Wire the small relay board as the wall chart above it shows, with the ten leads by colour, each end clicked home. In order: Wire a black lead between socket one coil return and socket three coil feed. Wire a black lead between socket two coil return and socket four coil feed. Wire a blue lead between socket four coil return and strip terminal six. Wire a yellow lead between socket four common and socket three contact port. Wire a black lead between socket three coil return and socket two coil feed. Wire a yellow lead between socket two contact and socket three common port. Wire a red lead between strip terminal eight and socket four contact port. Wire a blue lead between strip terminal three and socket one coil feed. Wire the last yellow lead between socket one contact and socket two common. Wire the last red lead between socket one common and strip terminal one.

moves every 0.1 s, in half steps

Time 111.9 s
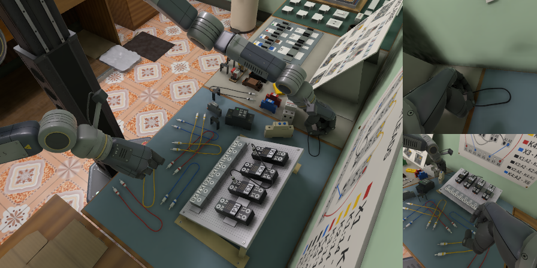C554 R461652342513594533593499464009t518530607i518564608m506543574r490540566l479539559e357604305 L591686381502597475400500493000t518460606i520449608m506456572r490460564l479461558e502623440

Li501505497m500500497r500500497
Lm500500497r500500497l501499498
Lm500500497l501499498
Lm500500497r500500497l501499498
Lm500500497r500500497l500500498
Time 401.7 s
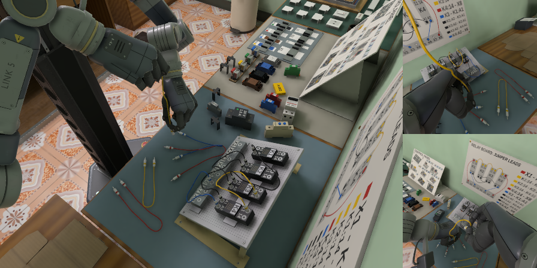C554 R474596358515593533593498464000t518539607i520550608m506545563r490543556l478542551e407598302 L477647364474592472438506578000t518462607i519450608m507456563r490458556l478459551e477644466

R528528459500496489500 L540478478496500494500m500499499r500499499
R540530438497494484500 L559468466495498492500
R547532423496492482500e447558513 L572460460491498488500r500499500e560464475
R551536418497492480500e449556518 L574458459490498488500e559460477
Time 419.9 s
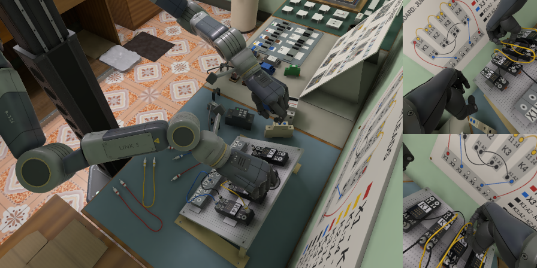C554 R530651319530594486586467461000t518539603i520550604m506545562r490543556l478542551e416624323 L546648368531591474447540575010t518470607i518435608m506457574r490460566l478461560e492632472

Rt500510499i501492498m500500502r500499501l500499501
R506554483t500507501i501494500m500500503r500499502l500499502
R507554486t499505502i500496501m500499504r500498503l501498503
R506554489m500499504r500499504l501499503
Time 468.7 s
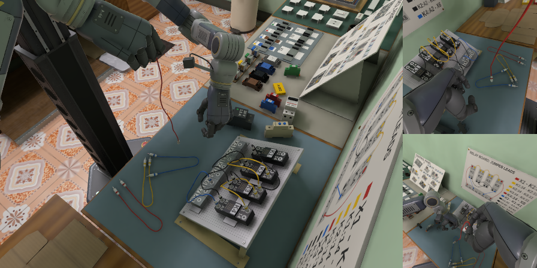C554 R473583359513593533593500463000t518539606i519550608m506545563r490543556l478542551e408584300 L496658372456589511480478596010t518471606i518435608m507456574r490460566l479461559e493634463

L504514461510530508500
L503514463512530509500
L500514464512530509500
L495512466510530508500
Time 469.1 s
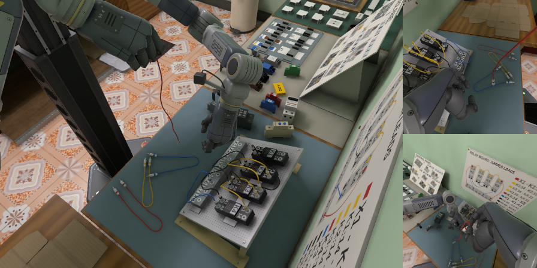C554 R473583359513593533593500463000t518539606i519550608m506545563r490543556l478542551e408584300 L497662364455584530505469595010t518471606i518435608m507456574r490460566l479461559e501625449

L477506477508524507500
L457502484505516504500
L446496495e497502490
L445494504
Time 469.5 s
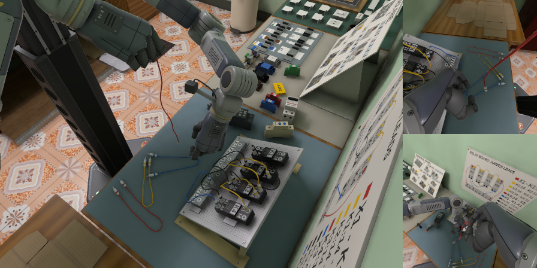C554 R473583359513593533593500463000t518539606i519550608m506545563r490543556l478542551e408584300 L488662361456582537515466593010t518471606i518435608m507456574r490460566l479461559e502623441

L457494508500500500500
L466494507
L470496506
L473496505
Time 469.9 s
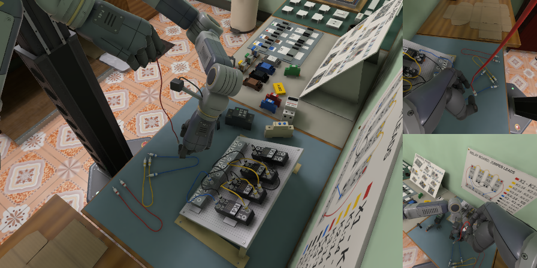C554 R473583359513593533593500463000t518539606i519550608m506545563r490543556l478542551e408584300 L481661362456582537515466593010t518471606i518435608m507456574r490460566l479461559e501625443

L483496505
hold
hold
hold
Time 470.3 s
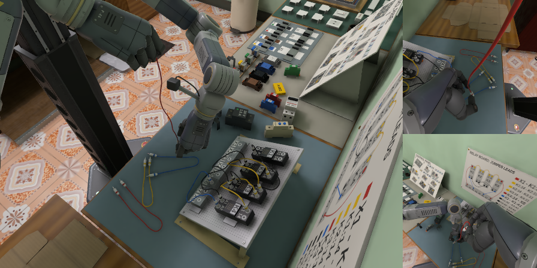C554 R473583359513593533593500463000t518539606i519550608m506545563r490543556l478542551e408584300 L479660362456582537515466593010t518471606i518435608m507456574r490460566l479461559e500626443

hold
hold
hold
hold
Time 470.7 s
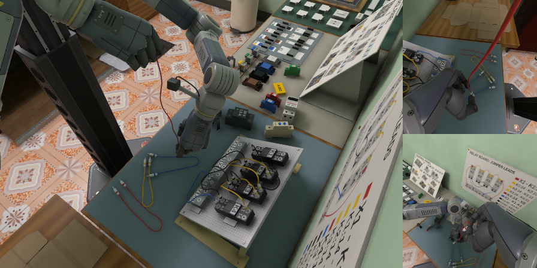C554 R473583359513593533593500463000t518539606i519550608m506545563r490543556l478542551e408584300 L479660362456582537515466593010t518471606i518435608m507456574r490460566l479461559e500626443

hold
hold
hold
hold
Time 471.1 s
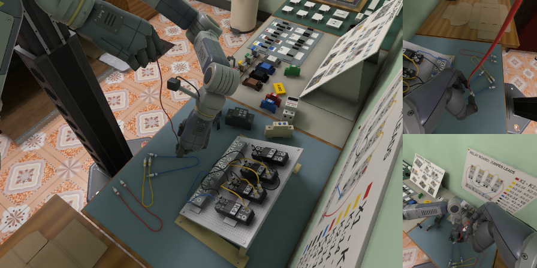C554 R473583359513593533593500463000t518539606i519550608m506545563r490543556l478542551e408584300 L479660362456582537515466593010t518471606i518435608m507456574r490460566l479461559e500626443

hold
hold
hold
hold
L496504501
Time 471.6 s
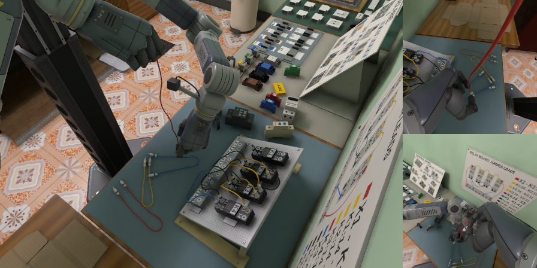C554 R473583359513593533593500463000t518539606i519550608m506545563r490543556l478542551e408584300 L479660362456582537515466593010t518471606i518435608m507456574r490460566l479461559e500626443

L492506499
L494504500
hold
L499500502
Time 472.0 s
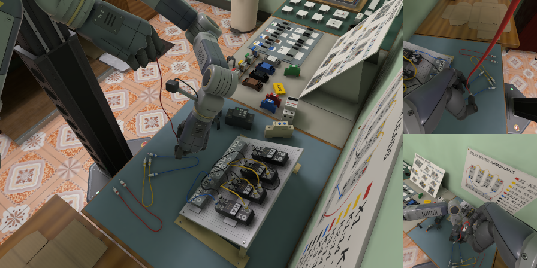C554 R473583359513593533593500463000t518539606i519550608m506545563r490543556l478542551e408584300 L479661362456582537515466593010t518471606i518435608m507456574r490460566l479461559e500626443

hold
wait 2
L497500501t500496500i500504500
Lt499495500i500505500
hold
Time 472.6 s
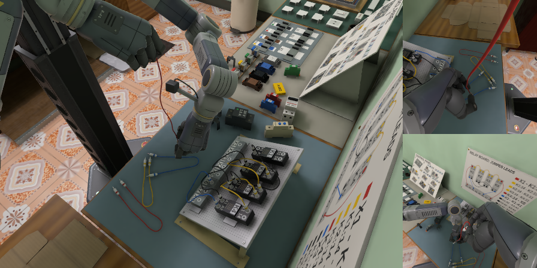C554 R473583359513593533593500463000t518539606i519550608m506545563r490543556l478542551e408584300 L478662362456582537515466593004t518467606i518439608m507456574r490460566l479461559e500626443

Li501505500
Lt500499500i500505500
Lt500499500i500505500
Lt500498500i500505500
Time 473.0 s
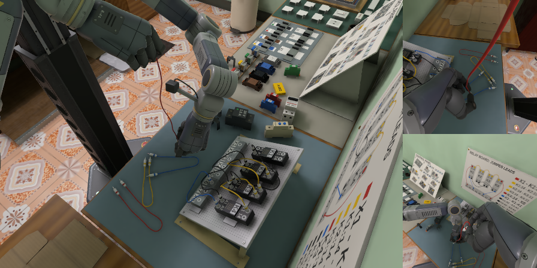C554 R473583359513593533593500463000t518539606i519550608m506545563r490543556l478542551e408584300 L478662362456582537515466593000t517465606i519444608m507456574r490460566l479461559e500626443

Lt500497500i500505500
Lt500497500
Lt501497500i501505499
Lt501499499i501503499
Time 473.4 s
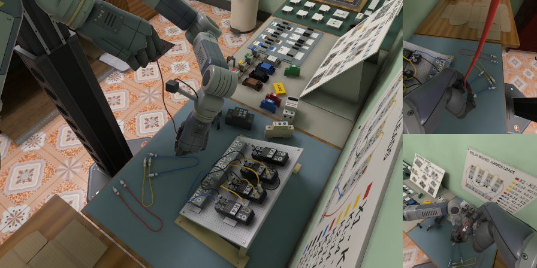C554 R473583359513593533593500463000t518539606i519550608m506545563r490543556l478542551e408584300 L478662362456582537515466593000t517463607i519448609m507456574r490460566l479461559e500626443

Lt501496497i501505497m500500497r500500498l500499499
Lt501494496i501506496r500500497l501500497
Li501506496m500500497
Lt501493497m500500497r500500497l501500497
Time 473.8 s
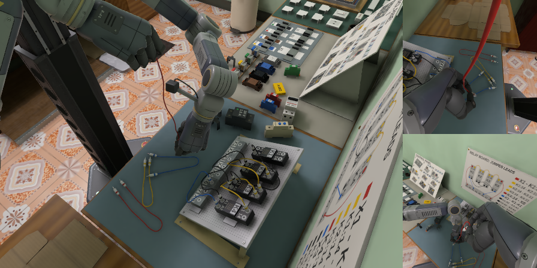C554 R473583359513593533593500463000t518539606i519550608m506545563r490543556l478542551e408584300 L478662362456582537515466593000t518463606i519450608m507456571r491460563l479461557e500626443

Lt500495498i501504498m500500497r500500497
Lt500496498m500500497l500500498
Lm500500497r499499498l500499498
R497502501 L499496502498498499500m500500497r499499498
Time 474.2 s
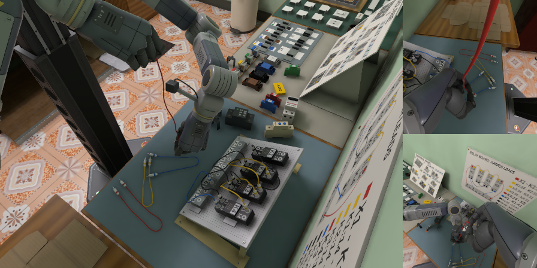C554 R473583359513593533593500463000t518539606i519550607m506545563r490543556l478542551e408584300 L478662362456582537515466593000t518463606i520449608m507456568r490460560l479460554e500626443

R495514492499498496500 L497486497495494496500m500500497
R491528478498496493500 L495472492491488490500m500499498r500499498l500499499
R488544464499496491500 L491456484486484484500
R484558451500496489500 L490448480485480482500r500499499
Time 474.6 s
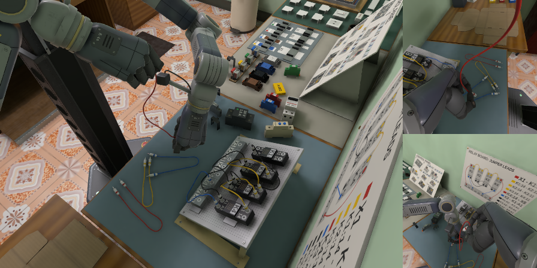C554 R472591353517593533594495466000t518539606i519550608m506545563r490543556l478542551e401594299 L478655359460588526503473596000t518463606i520449608m507455565r490459558l478459553e500627444

R481568446498496487500 L492448474483476481500e510488502
R482572444497494486500 L494452470482476481500
R482572444497494486500e404602548 L498460465482476481500
R482572443498494487500e409596563 L502466460482476481500
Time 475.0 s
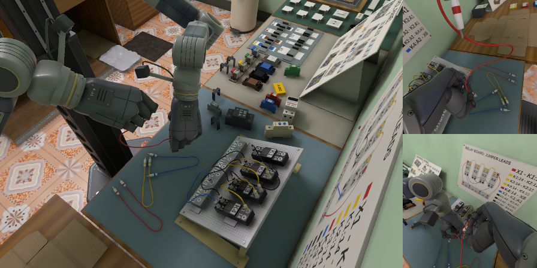C554 R468607340526591533594484470000t518539606i519550608m506545563r490543556l478542551e381616306 L478646351471595508482487597000t518463606i520449608m507455565r490458558l478459553e501625444

R482572443498494487500e421590578 L506470455482478481500
R482572444497494486500e435580585 L507476451482478481500
R482572444497496486500e449570588 L509488452482476481500
R482572443497494486500e462558586 L511496457482476481500
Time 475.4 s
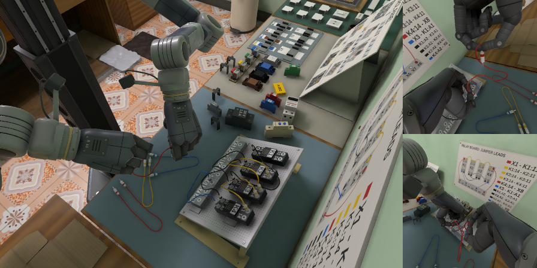C554 R465623327534588533593474474000t518539606i519550608m506545563r490543556l478542551e366634324 L480642339485598491465503593000t518463606i520449608m507455565r490458558l478459553e501623438

R482572444497494486500e476546578 L512506460482476481500
R484574445497494486500e486536567 L513516464482476479500
R484574443497494486500 L515528469482476479500
R486574444497494486500 L518536473482476481500m500500501r500500501
